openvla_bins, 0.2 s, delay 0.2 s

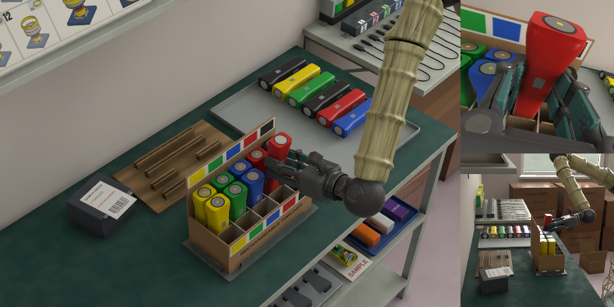R 113 22 1599, -71 -29 65, 70 -46 55, 39. Base. Camera 2108, -1 -72 -69

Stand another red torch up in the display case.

124 141 141 128 135 122 76 128 128 128
